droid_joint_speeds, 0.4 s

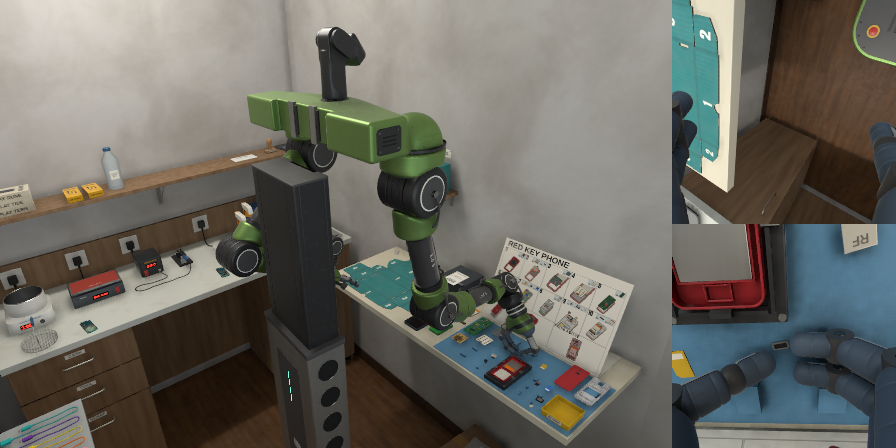R joints -6 8 74 -43 -85 -84, 512 -260 906, 0 -5 -100, -8 100 -5, 10, tips 0 -14 129, 12 13 131, -12 13 131. L joints 8 -56 137 0 -94 0, 160 232 1010, 45 6 -89, -88 -13 -45, 126, tips 0 75 145, 12 -74 147, -12 -74 147. Torso joints 831. Base. Camera -585 -946 1931, 49 77 -41, 83 -55 -6

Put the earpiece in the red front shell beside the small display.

[0.00, 0.00, -0.04, 0.00, 0.03, 0.02, 0.92, 0.000, 0.000, 0.000, 0.000, 0.000, 0.000, 0.000, 0.000, 0.000, 0.00, 0.00, 0.00, 0.00, 0.00, 0.00, 0.00, 0.000, 0.000, 0.000, 0.000, 0.000, 0.000, 0.000, 0.000, 0.000, 0.000, 0.000, 0.000, 0.000]
